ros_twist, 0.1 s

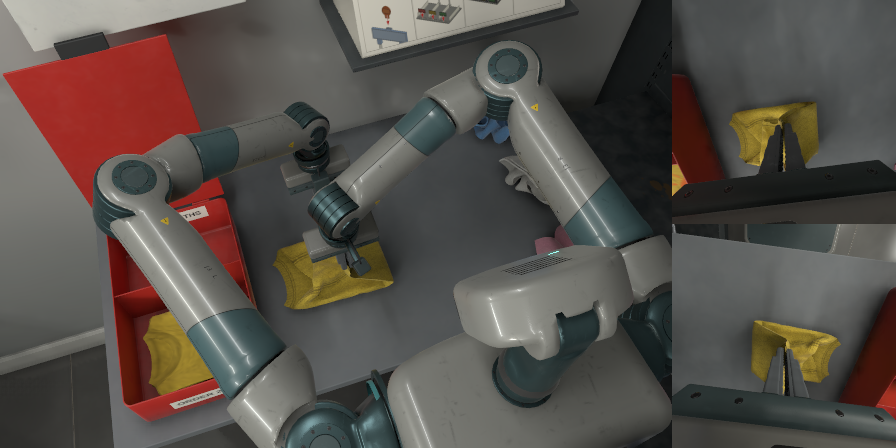R 458 98 134, 17 -9 -98, 0 100 -9, 4. L 587 99 133, -7 -8 -99, 1 -100 8, 5. Base. Camera -87 232 1126, 54 -12 -83, -30 -95 -6

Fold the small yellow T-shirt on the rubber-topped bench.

right_twist: {linear: {x: 0.001, y: 0.104, z: -0.065}, angular: {x: -0.13, y: 0.01, z: 0.00}}
right_gripper: {position: 0.002}
left_twist: {linear: {x: 0.002, y: 0.108, z: -0.069}, angular: {x: -0.16, y: 0.01, z: 0.04}}
left_gripper: {position: 0.000}
cmd_vel: {linear: {x: 0.000, y: 0.000}, angular: {z: 0.00}}
